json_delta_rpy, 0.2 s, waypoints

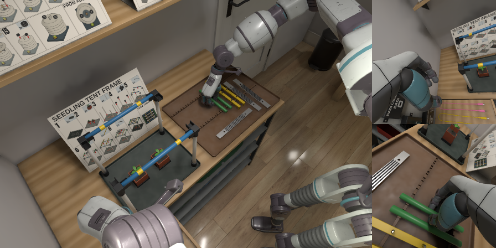R 448 -529 28, -16 -16 -97, 69 69 -23, 9, tips 22 44 153, 33 73 154, 9 73 154. L 698 200 437, 0 0 -100, -94 34 0, 36, tips 21 -30 154, 34 -86 155, 9 -86 154. Base. Camera 532 303 1003, 4 -57 -82, -100 -6 -1

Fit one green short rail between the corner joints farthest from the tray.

{"right": {"position": {"x": 0.0, "y": 0.0, "z": 9.5}, "grip": 0.00, "thumb": {"thumb_x": 4.8, "thumb_y": 35.9, "thumb_z": -16.4}, "index": {"index_x": -2.7, "index_y": -17.4, "index_z": -7.4}, "middle": {"middle_x": -1.4, "middle_y": -17.1, "middle_z": -8.1}}, "left": {"position": {"x": 0.0, "y": -0.1, "z": -0.1}, "thumb": {"thumb_x": 0.0, "thumb_y": 0.6, "thumb_z": -0.1}, "index": {"index_x": 0.1, "index_y": -0.6, "index_z": 0.0}, "middle": {"middle_x": -0.8, "middle_y": -0.2, "middle_z": 0.0}}, "base": {"forward": 0.0, "left": 0.1, "turn_left": 0.0}}
